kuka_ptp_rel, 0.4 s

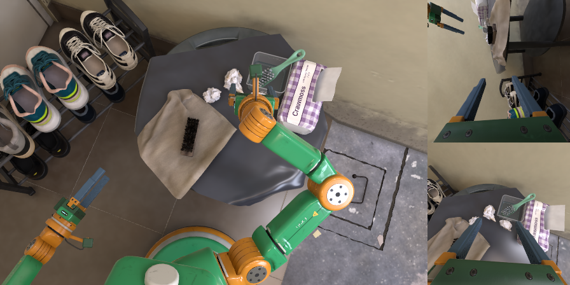R joints 131 74 -104 108 -104 92 58, 420 -361 635, 53 -29 -79, -48 -88 0, 77. L joints 60 70 -94 112 30 18 124, 404 71 501, 51 -84 -19, -10 16 -98, 60. Torso joints 330. Camera 165 -143 1475, 20 -9 -98, -42 -91 0

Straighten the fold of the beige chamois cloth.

L: PTP_REL {A1 -0.20, A2 -10.66, A3 -0.87, A4 -5.24, A5 -1.01, A6 -1.47, A7 -0.54}
L: GRIP(33.1)
